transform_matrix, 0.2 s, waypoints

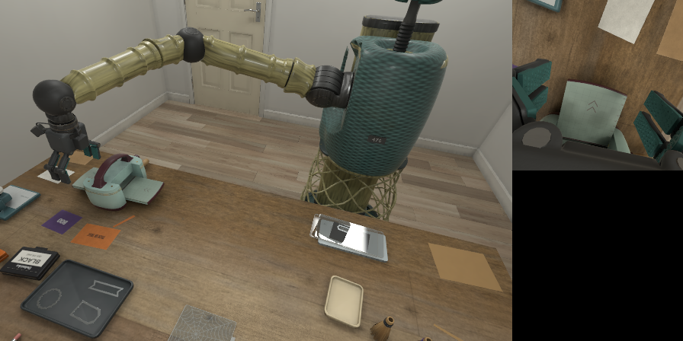R 658 -894 848, 0 -14 -99, -100 -5 1, 112. Camera 1115 -222 1370, -76 -19 -62, -29 96 5
matrix: 0.050 -0.999 0.002 0.658 -0.989 -0.049 -0.140 -0.894 0.140 0.005 -0.990 0.848; gripper: 0.112

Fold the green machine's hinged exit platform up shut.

matrix: 0.049 -0.999 0.003 0.658 -0.989 -0.049 -0.138 -0.894 0.138 0.004 -0.990 0.827
